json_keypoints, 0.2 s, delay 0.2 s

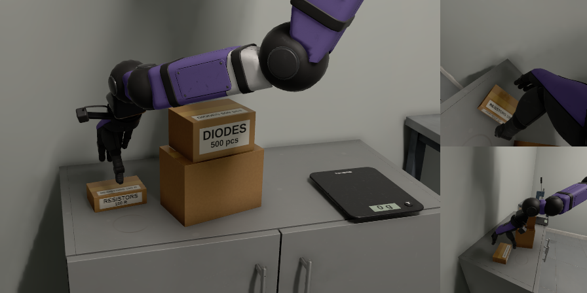R 440 349 84, -1 0 -100, 99 16 -1, 93, tips 15 -9 122, 21 102 119, 4 104 123, -12 105 119, -28 101 99. Camera -645 436 559, 89 -26 -37, -27 -96 2
{"arm": {"points": [441.1, 349.2, 204.5, 384.5, 339.9, 84.8, 496.2, 358.1, 84.2], "thumb": [15.0, -9.0, 122.2], "index": [21.1, 102.4, 119.4], "middle": [3.7, 103.8, 123.2], "ring": [-12.4, 104.7, 119.2], "little": [-28.0, 101.3, 98.5]}}

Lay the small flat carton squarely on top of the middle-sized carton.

{"arm": {"points": [440.7, 348.3, 195.9, 384.3, 339.3, 76.2, 495.8, 357.5, 75.6], "thumb": [15.1, -9.4, 121.7], "index": [21.1, 102.6, 119.3], "ring": [-12.5, 104.5, 119.3], "little": [-28.1, 101.5, 99.0]}}
